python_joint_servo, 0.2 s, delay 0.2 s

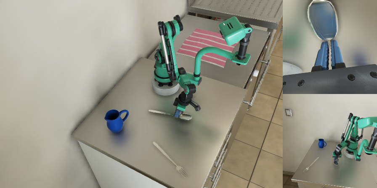R joints -53 23 159 -14 100 130, 166 146 931, 9 -29 -95, 98 21 3, 6. Camera 856 490 1885, -55 -42 -72, -52 85 -10
arm.servo_j([-0.924, 0.395, 2.777, -0.252, 1.748, 2.262])
arm.gripper.move(0.006)

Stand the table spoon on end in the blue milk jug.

arm.servo_j([-0.728, -0.137, 2.249, -0.142, 1.525, 2.253])
arm.gripper.move(0.000)
